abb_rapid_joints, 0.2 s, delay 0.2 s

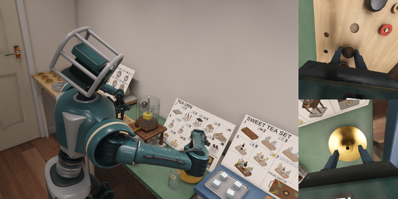R joints 80 35 -98 81 84 -75 35, 524 -193 56, 1 0 -100, 21 -98 0, 60. L joints 83 79 -109 105 -99 65 -50, 374 424 39, 0 0 -100, -98 -21 0, 37. Torso joints 357. Base. Camera -192 -808 907, 49 74 -45, 85 -52 7
T_ROB_R: MoveAbsJ [80.0,35.0,-98.2,80.7,83.5,-74.8,35.2], vmax, fine, tool0;
T_ROB_R: g_MoveTo 60.1;
T_ROB_L: MoveAbsJ [82.7,79.4,-109.0,104.7,-98.8,65.1,-50.2], vmax, fine, tool0;
T_ROB_L: g_MoveTo 36.9;
Set_torso [357.3];
Set_base [0.0,0.0,0.0];

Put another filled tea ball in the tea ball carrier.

T_ROB_L: MoveAbsJ [85.3,81.4,-106.5,107.3,-97.5,70.0,-50.5], vmax, fine, tool0;
T_ROB_L: g_MoveTo 34.9;
